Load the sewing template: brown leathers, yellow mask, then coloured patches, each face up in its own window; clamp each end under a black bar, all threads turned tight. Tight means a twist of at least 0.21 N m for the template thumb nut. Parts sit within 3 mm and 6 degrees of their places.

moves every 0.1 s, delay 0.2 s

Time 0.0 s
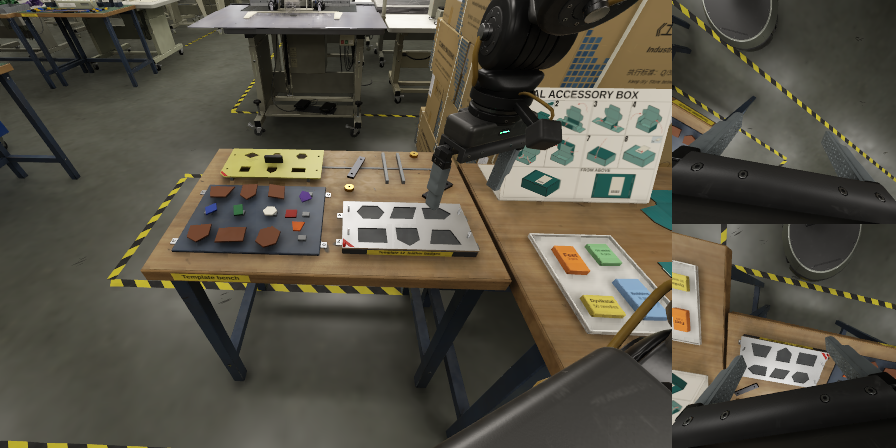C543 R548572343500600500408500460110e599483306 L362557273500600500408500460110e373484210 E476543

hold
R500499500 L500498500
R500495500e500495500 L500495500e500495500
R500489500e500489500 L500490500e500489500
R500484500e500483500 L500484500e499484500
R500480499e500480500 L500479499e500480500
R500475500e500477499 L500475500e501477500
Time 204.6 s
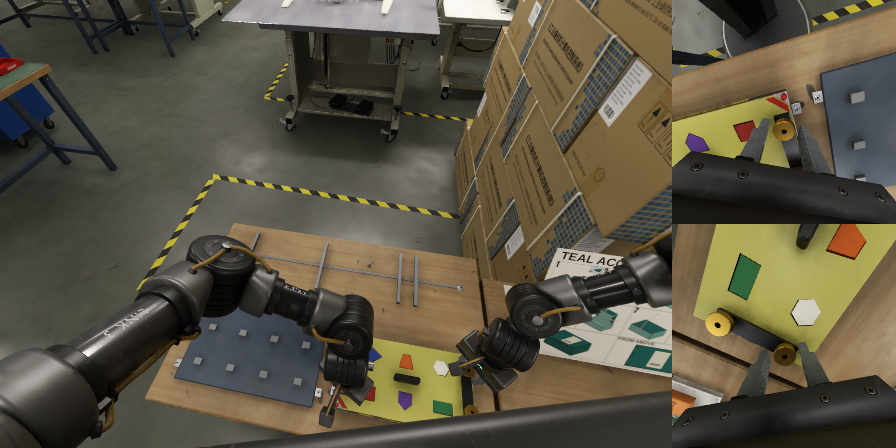C551 R578696292500600500448500586040e628586303 L503695284500600500422500562039e451604307 E494552

hold
hold
hold
hold
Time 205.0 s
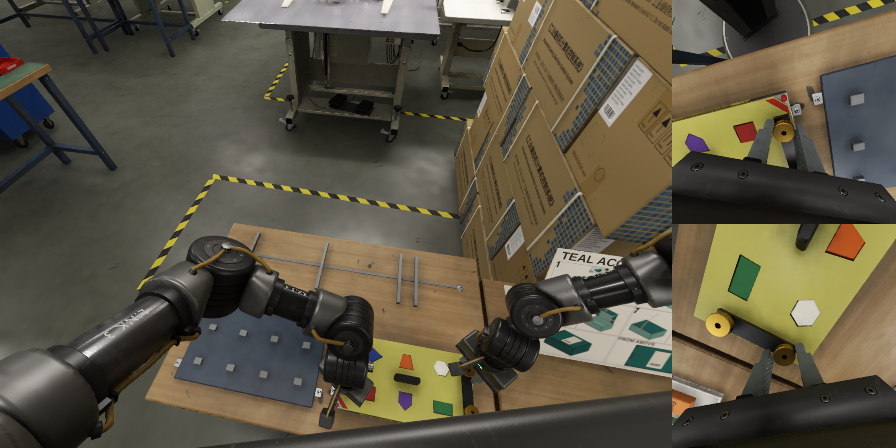C551 R578695292500600500448500586026e628586303 L503695284500600500421500562026e452604307 E494552

R500500499500504500500 L500500500500504500500
R500500499500524500500 L500500500500524500500
R500500499500546500500 L500500500500546500500
R500500499500558500500 L500500500500558500500e508491504
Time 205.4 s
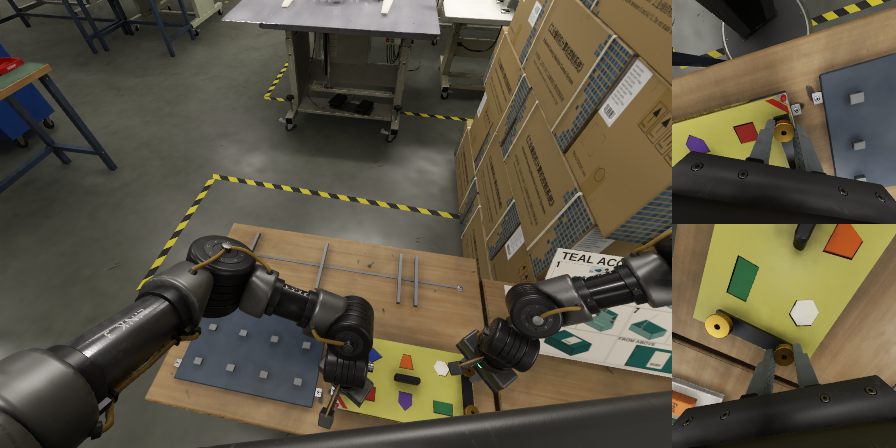C551 R578695292500600500452500588025e628586303 L503695284500600500424500565026e452604307 E494552

R501500499500562500500 L500500500500561500500e504497501
R501500499500562500500 L500500500500560500500e503498500
R500500499500562500500 L500500499500561500500e501500499
R500500499499561500500 L501500499500561500500e500501499
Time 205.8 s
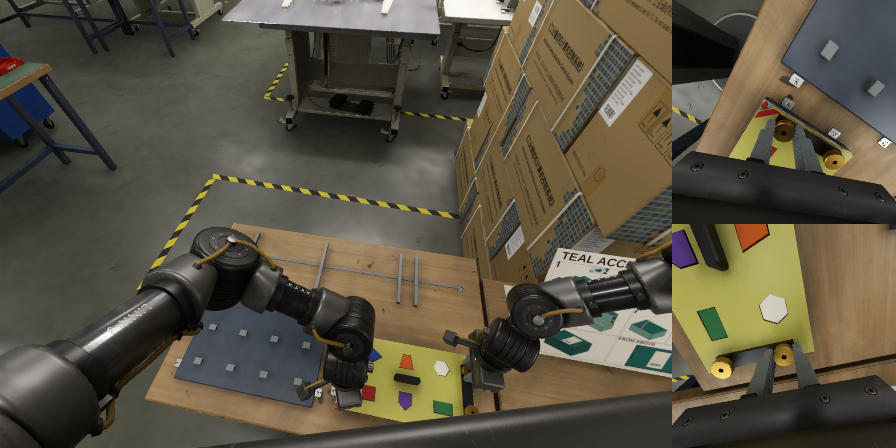C551 R578695292500600500530500596025e630588300 L503695284500600500493500600025e454601308 E494552

R500500498499561500500 L500500499500561500500e500501500
R500500498500561500500 L500500499500560500500e500502499
R500500498500561500500 L500500499500561500500e501500500
R500500498499562500500 L500500499500561500500e501500500
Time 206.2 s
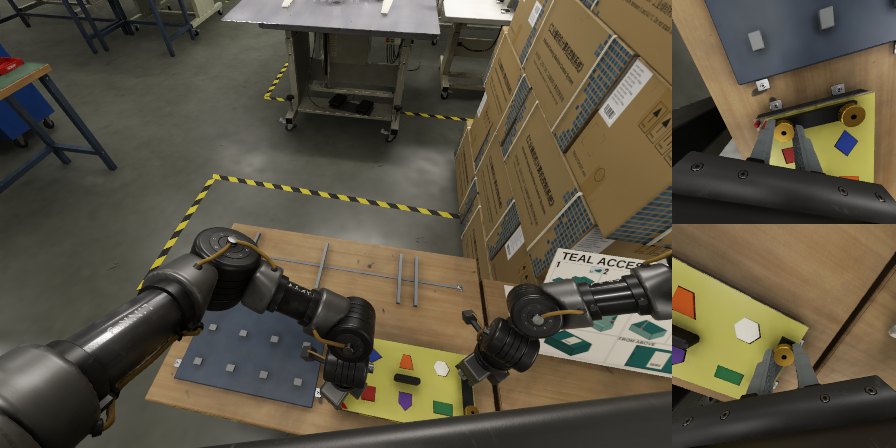C551 R578695292500600500591500541025e631590297 L503695284500600500570500571025e454601308 E494552

R500500498499562500500 L500500499500561500500e500502499
R500500498500561500500 L500500499500561500500e500500500
R500500498500562500500 L500500499500562500500e501499500
R499500498499562500500 L500500499500562500500e499501499
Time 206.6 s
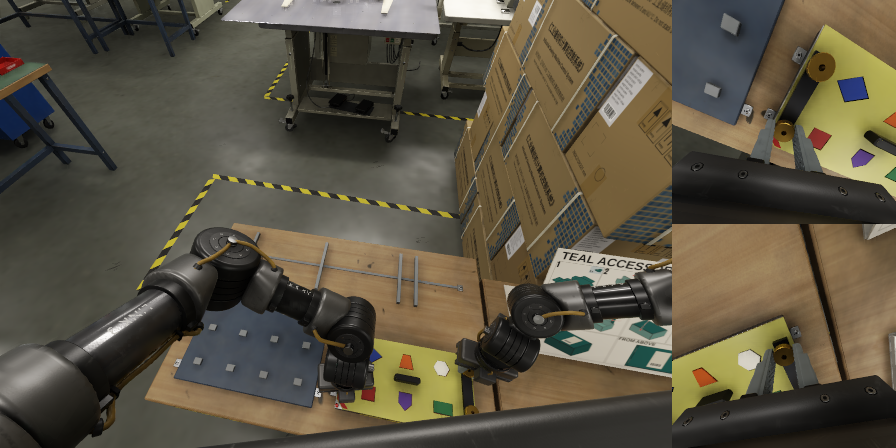C551 R578695292500600500591500458025e632591295 L503695284500600500600500495025e454601308 E494552

R499500498499562500500 L500501499500562500500e500500500
R499500498500562500500 L500501499500561500500e500500500
R499500499500562500500 L499501499500561500500e500502499
R499500499500561500500 L499501499500560500500e501500500
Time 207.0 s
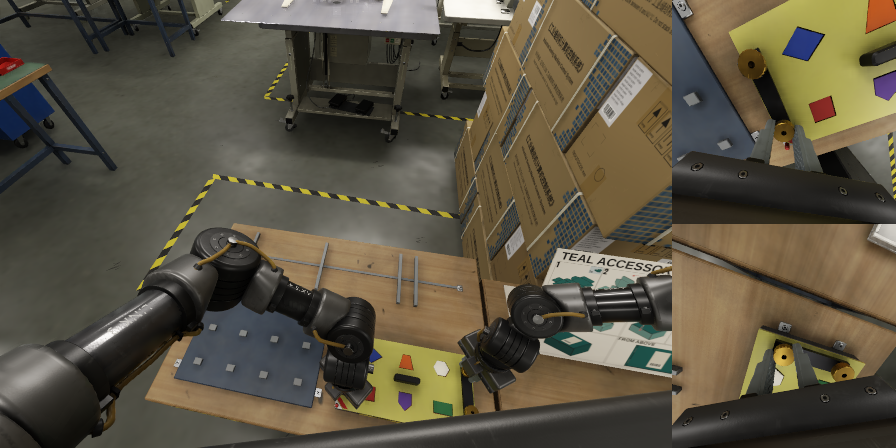C551 R578696292500600500527500404025e633593292 L503696284500600500562500421025e454601308 E494552

R499500499500562500500 L499501499500562500500e500501500
R499500499500562501500 L499501499500561500500e500501499
R499500499500562500500 L499501499500561500500e501501499
R499500499500561500500 L499501499500561501500e501501499
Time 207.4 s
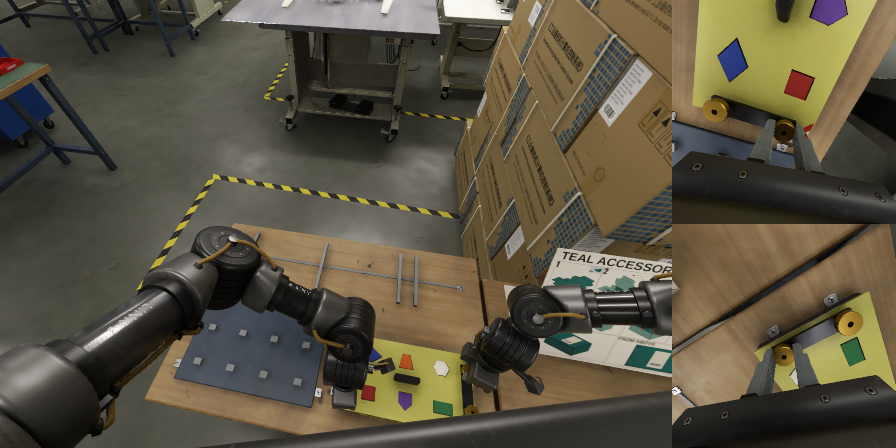C551 R578695292500600500445500416025e633594291 L503695284500600500482500402025e454600309 E494552

R499500499500561500500 L499501500500562501500e503498501
R499500499500562500500 L499501500500561500500e502498500
R500500500500559500512 L500501500500558500512e503496501
R500500500500539500500 L500501500500538500500
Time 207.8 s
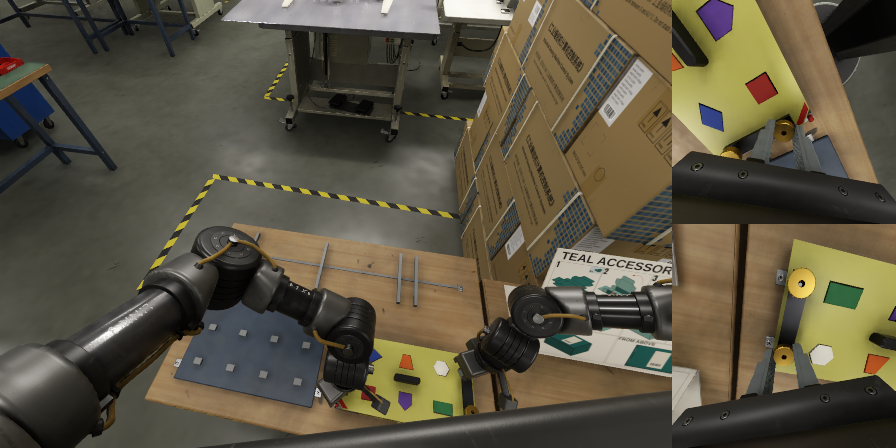C551 R578695292500600500401500485025e634596288 L503695283500600500415500448025e454600309 E494552

L500500500500516500500
R500500500
R500500500500496500500 L500499500500496500500
R500500500500475500500 L500500500500475500500
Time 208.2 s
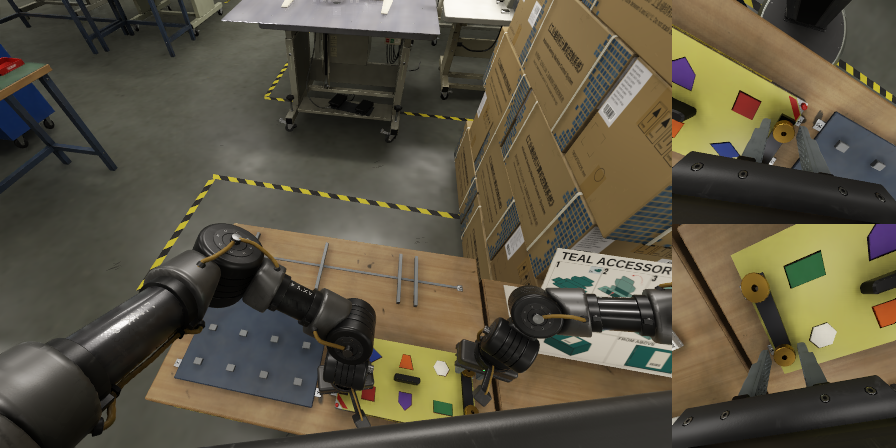C551 R578696292500600500405500530037e634597287 L503696283500600500400500490037e455599309 E494552

R499500500500453500500 L500500500500452500500
R499500500500439500500e499496507 L499500500500439500500
R499500500500437500500 L499500500500437500500
R500500500500436500500 L499501500500437500500e495510494
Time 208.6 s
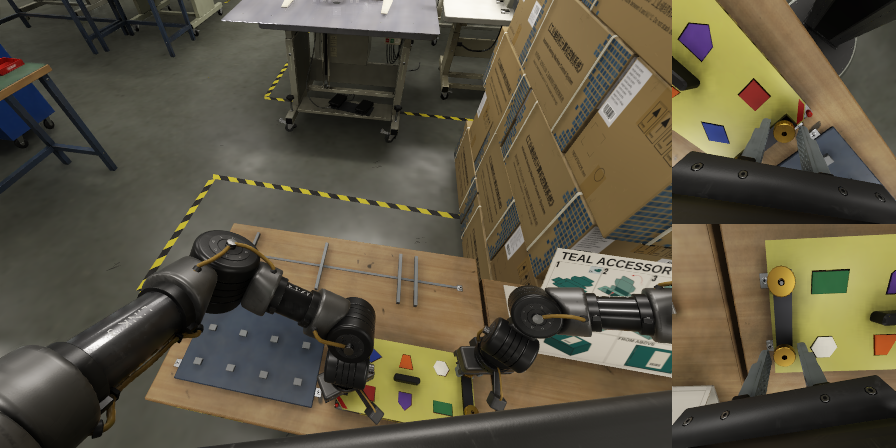C551 R578696292500600500401500488037e634596287 L504696283500600500414500449037e453602308 E494552

R500500500500436500500 L500501500500436500500e498505497
R500500500500437501500 L500500500500437500500e500502499
R500500500500436500500 L500500499500436500500e501499500
R500499500500437500500 L500499500501437500500e500500499
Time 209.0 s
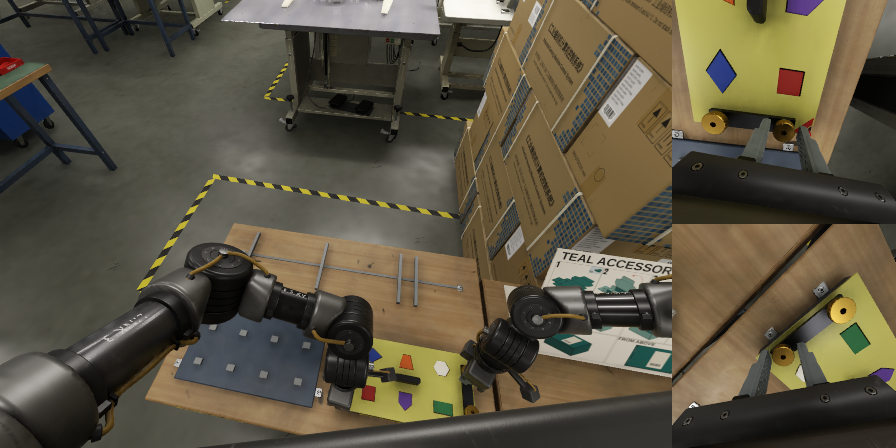C551 R578696292500600500447500415037e633595290 L503696284500600500485500401037e451606305 E494552

R500499500500436500500 L500499500501436500500e501500500
R500500499500436500500 L500500500500436500500e501499501
R500500500500436500500 L500500500500436500500e500501500
R500500500500437500500 L500500500500437500500e500500500
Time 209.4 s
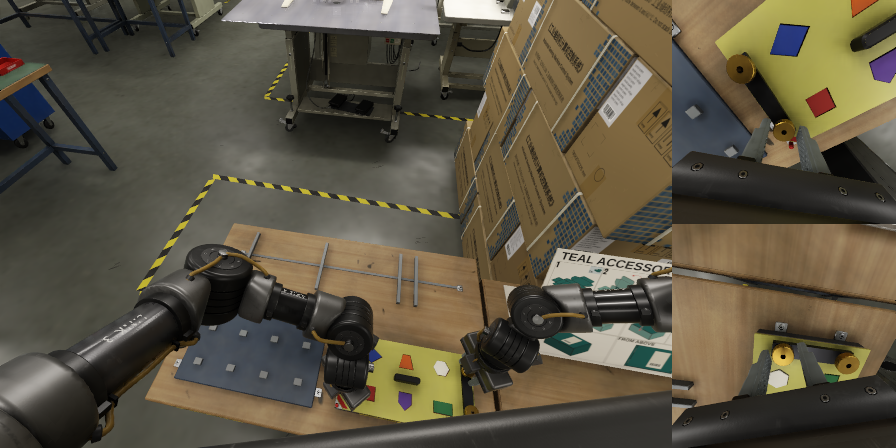C551 R578696292500600500532500405037e633593292 L503696284500600500567500426037e450607305 E494552

R500500500500437500500 L500500499500437500500e501499501
R499500500500436500500 L500500500500436500500e500500499
R499500500500436500500 L500500500500435500500e500500500
R500500500500437500500 L499500500500436500500e500500500
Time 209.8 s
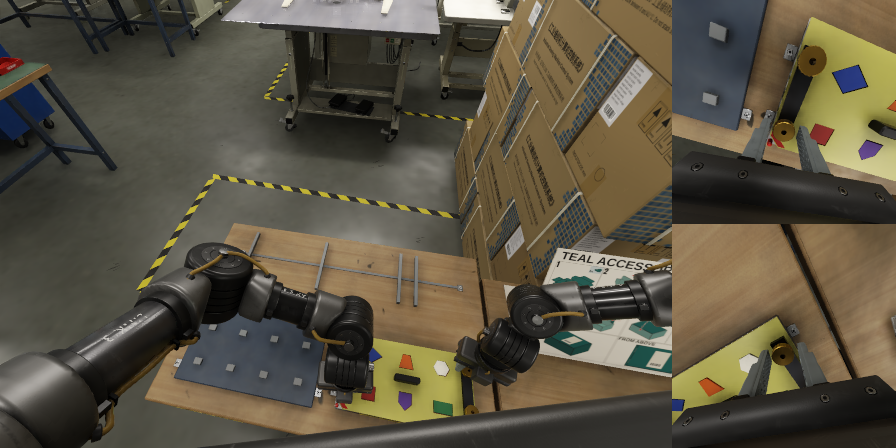C551 R578696292500600500593500464037e632592295 L503696283500600500600500504037e451606305 E494552

R500499500500436500500 L500500500500436500500e500501500
R500499500500435501500 L500500500500436500500e501500500
R500500500500436501500 L500500500500436500500e501500500
R500500499500436500500 L500499499500436500500e501499500
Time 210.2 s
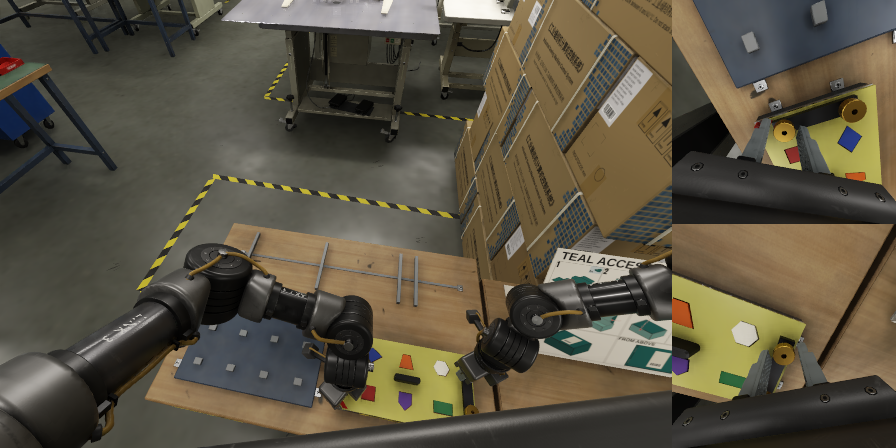C551 R578696292500600500587500549037e631590297 L503696284500600500560500580037e450607305 E494552

R500500500500437500500 L500500500500437500500e500500500
R499500500500436500500 L500500500500437500500e500501499
R500500500500436500500 L499500500500436500500e501500500
R500499500500436500500 L500500500500435500500
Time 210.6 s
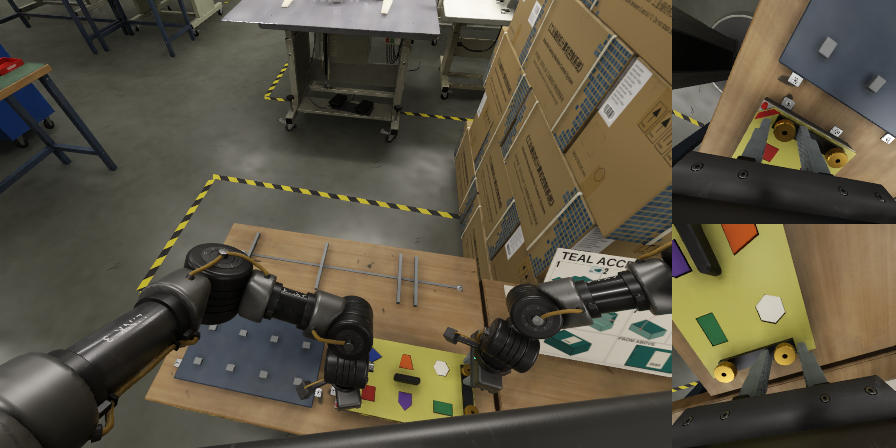C551 R578696292500600500517500599037e630588300 L503696284500600500476500597037e450607305 E494552

R500500500500441500500e495494509 L500500500500440500500e495510493
R499500500500461500500 L500500499500461500500
R500500500500483500500 L499500500500484500500
hold
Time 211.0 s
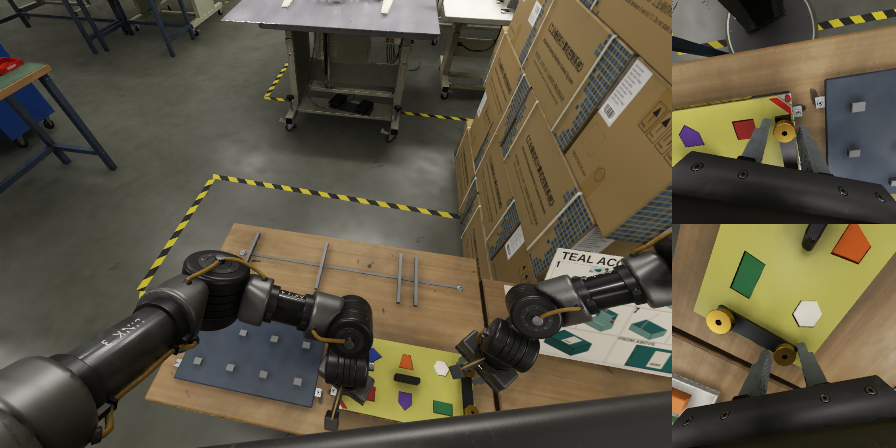C551 R578696292500600500438500578037e628587303 L503696284500600500411500546037e449609304 E494552

hold
hold
R499500499500501500477 L500499500500500500477
hold
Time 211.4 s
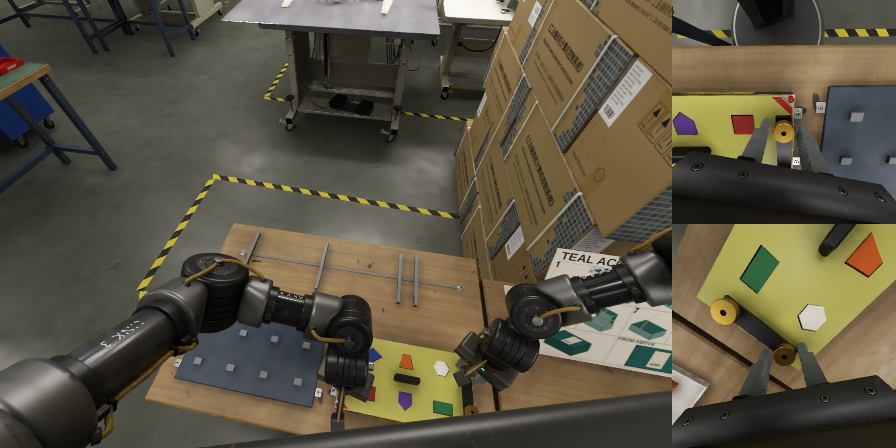C551 R578696292500600500432500574037e627586304 L503696284500600500409500540037e449610303 E494552

R499499500500500500500
hold
hold
hold
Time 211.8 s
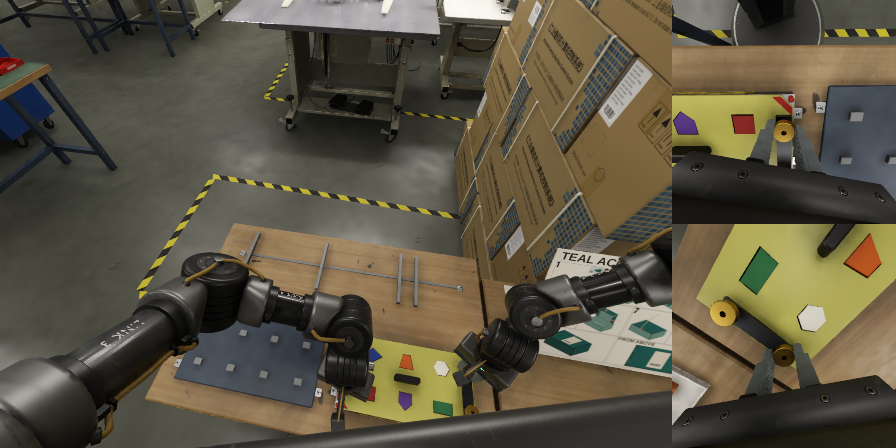C551 R578696292500600500433500574027e627586304 L503696283500600500409500540025e449610303 E494552

R501500500500513500500 L500500500500514500500
R501500500500537500500 L500500500500537500500
R501500500500556500500 L500500500500555500500
R501500499500563500500 L500500500500562500500e510482511
R501500499500564500500 L500500499500563500500
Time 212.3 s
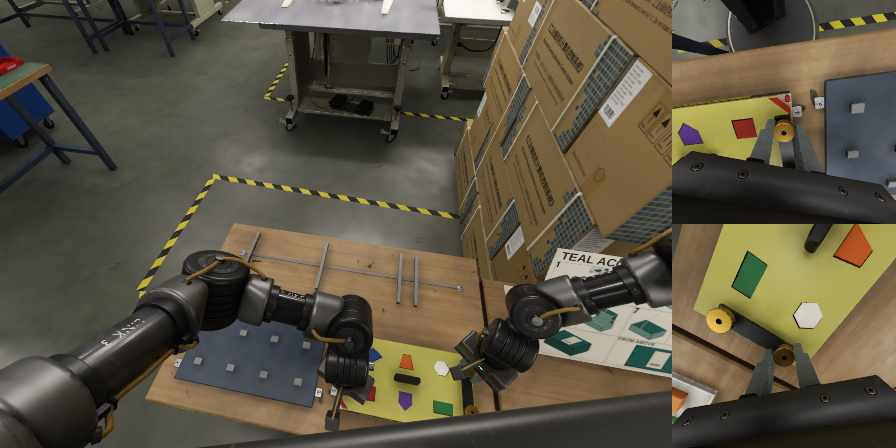C551 R578696292500600500449500586026e628587303 L504696284500600500419500559025e450608304 E494552

R500500499500563500500e502504496 L500500499500563500500e508487507
R501500499499563500500 L500500499500563500500
R501500499499563500500 L500500499500563500500e502497501
R500500498499565500500 L500500499500564500500e499501499
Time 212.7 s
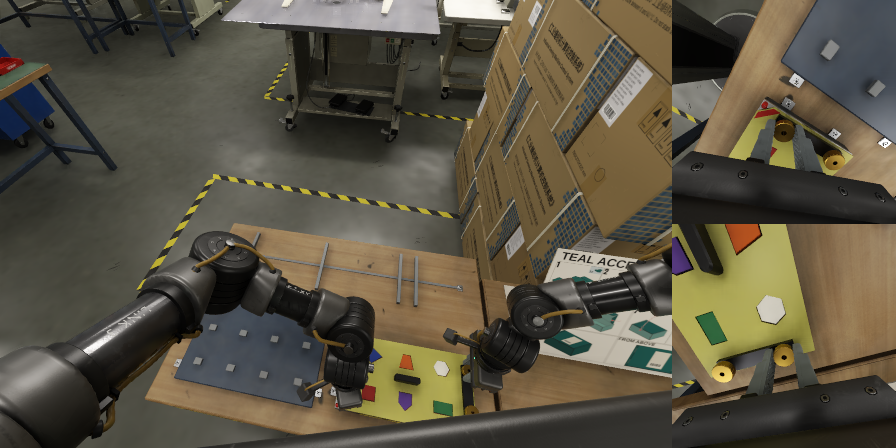C551 R578696292500600500535500594025e630588299 L503696283500600500493500600025e453602308 E494552

R500500498499563500500 L500500499500563500500e499502499
R500500498499564500500 L500500499500563500500e500502499
R500500498499564500500 L500500499500563500500e499503499
R500500498499565500500 L500501499500564500500e501499500
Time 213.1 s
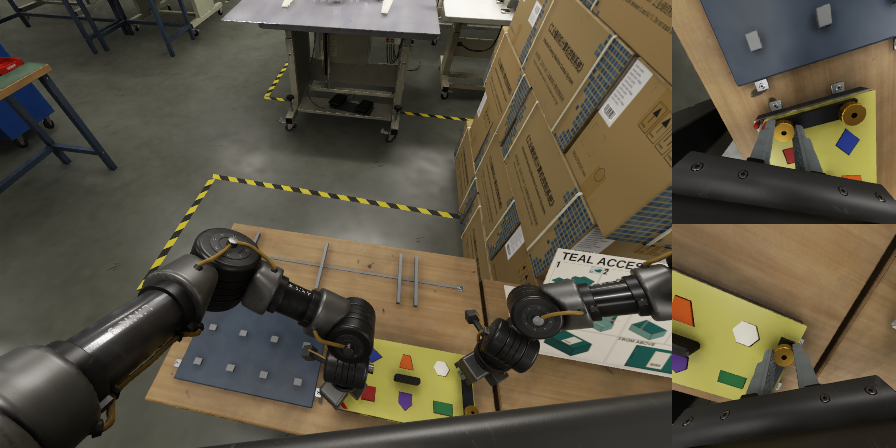C551 R578696292500600500594500533025e631590297 L503696283500600500573500569025e454601308 E494552

R500500498499564500500 L500501499500564500500e501499500
R499500498499564500500 L500501499500563500500e500501499
R499500498500564500500 L500501499500563500500e500501500
R499500498500563500500 L500501499500563500500e500502499
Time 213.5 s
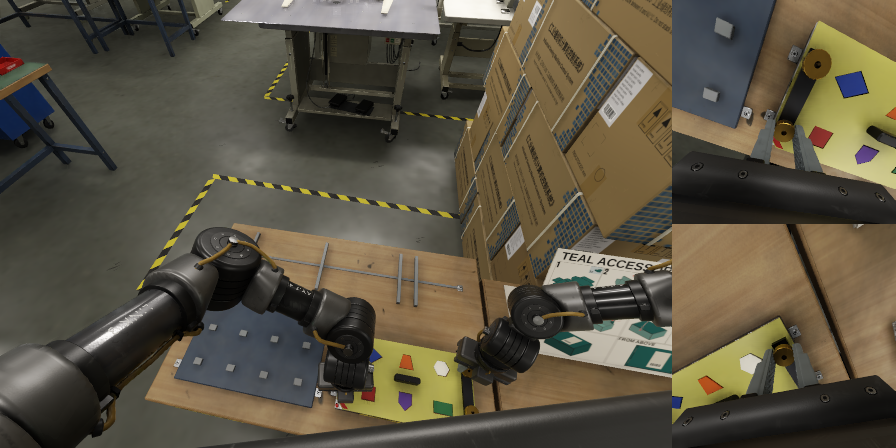C551 R578696292500600500585500448025e632592294 L503696284500600500599500488025e454601308 E494552

R499500498500564500500 L500501499500564500500e499503498
R499500498500564500500 L500501499500564500500e500502499
R499500499500564500500 L500501499500563500500e501501499
R499500499500564501500 L500501499500563501500e501500500
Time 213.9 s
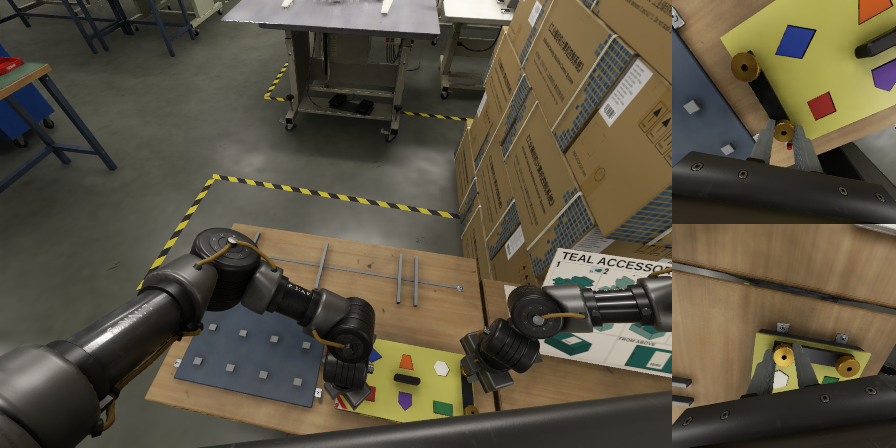C551 R578696292500600500513500401025e633593292 L503696283500600500554500416025e453601308 E494552

R499500499500564501500 L500501499500564501500e502499500
R499500499500563500500 L500501499500563500500e500501499
R499500499500564500500 L500501499500563500500e498502499
R499500499500564500500 L500501499500563500500e501499500
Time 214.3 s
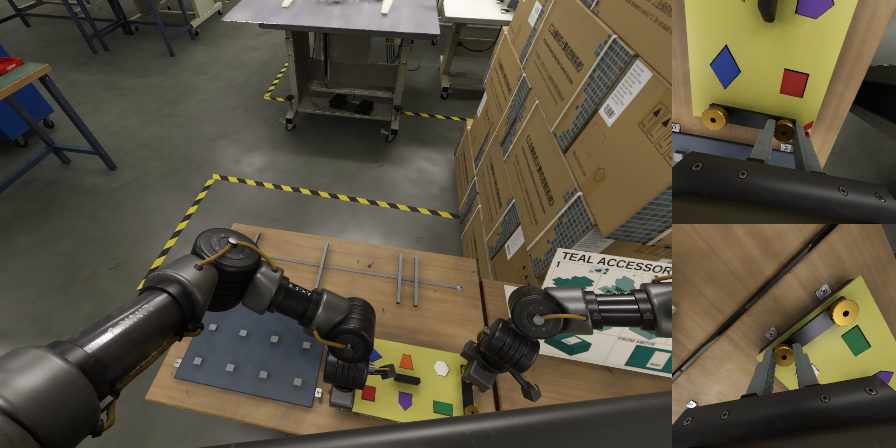C551 R578696292500600500432500427025e634595289 L504696284500600500470500405025e454601308 E494552

R499500500500564500500 L500501499500564500500
R500500500500551500512 L500501500500551500512
R500500500500527500500 L500501500500527500500
R500500500500509500500
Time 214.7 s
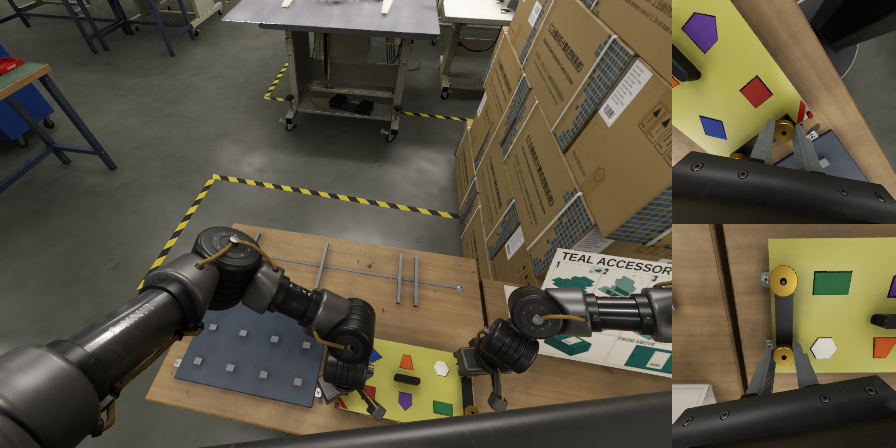C551 R578696292500600500400500507025e634597287 L504696283500600500407500462025e455600309 E494552

hold
hold
hold
R500500499500486500500 L500499500500487500500
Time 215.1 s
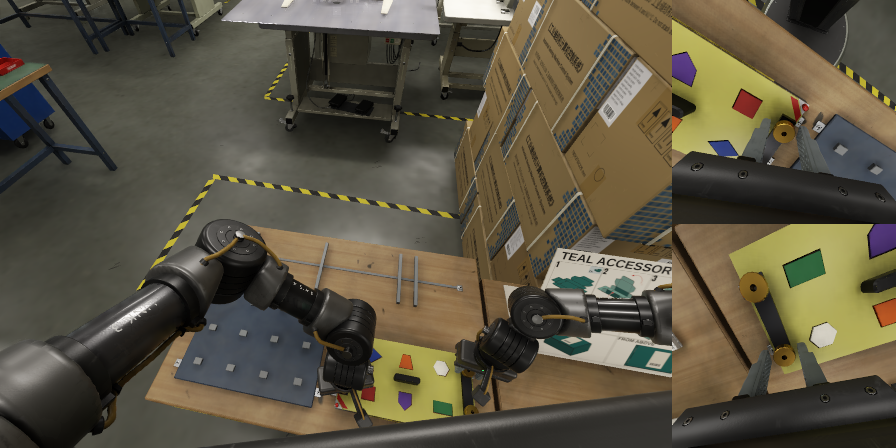C551 R578696292500600500405500531037e634597287 L503696284500600500401500485037e456598310 E494552

R500500499500463500500 L500499500500463500500
R500500500500444500500e499496506 L499500499500444500500
R499500501500437500500 L499501499500437500500
R499500500500436500500 L499501500500436500500
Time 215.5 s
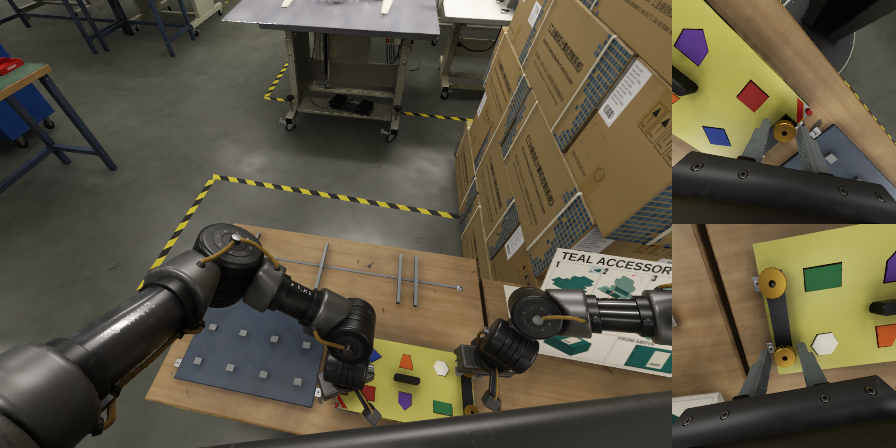C551 R578696292500600500400500500037e634597287 L503696284500600500411500455037e455599309 E494552

R500499500500436500500e499495506 L500500501500436500500e493513493
R500499500500436500500 L500500500500436500500e496509495
R500500500500436500500 L501499500500437500500e500502499
R500501500500437500500 L500500500500437500500e501499500
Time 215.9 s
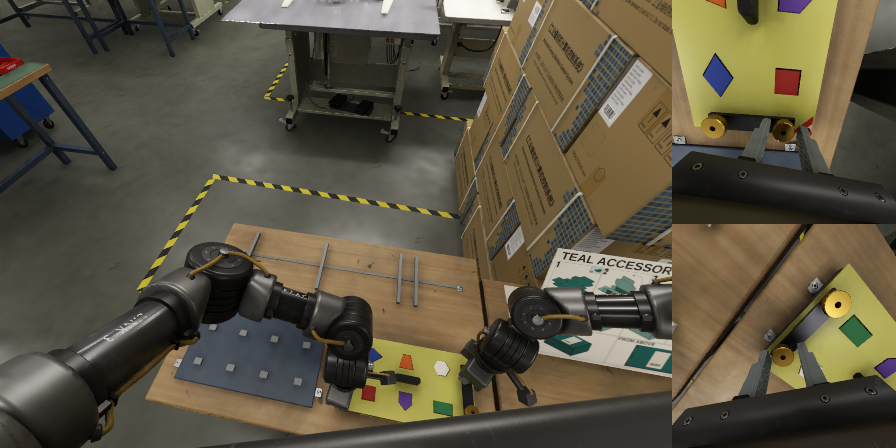C551 R578696292500600500437500422037e634595289 L503696284500600500479500402037e451606306 E494552

R500500500500437500500 L500500500501437500500e501500499
R500500500500436500500 L500500499500436500500e501501499
R500499500500436500500 L500500499500436500500e501500500
R500499500500437500500 L500500500500437500500e500500500
